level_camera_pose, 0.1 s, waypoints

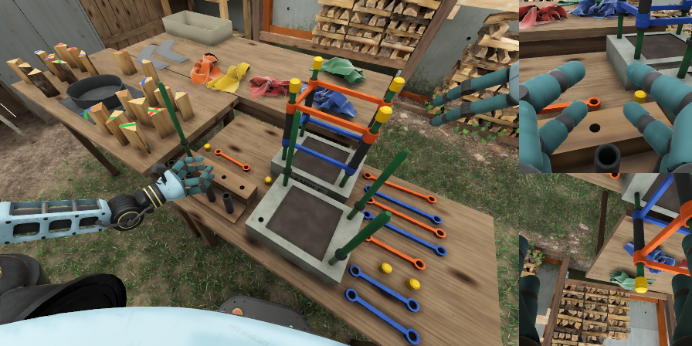R 378 205 283, 17 87 47, -97 7 22, 112, tips 19 -66 131, 19 66 131, -19 66 131, -19 -66 131. L -161 455 363, 72 10 69, 69 -1 -72, 29, tips 18 23 131, 19 -23 131, -19 -23 131, -19 23 131. Base. Camera 631, 0 80 61, 100 0 0
R595551321517587547403507522112t500500500i500500500m500500500r500500500 L460614341572510569569499428029t500500500i500500500m500500500r500500500 B500500500

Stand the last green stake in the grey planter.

R595551321518587546403508523112 L438612357553510584584500446031t500501500i500499500m500499500
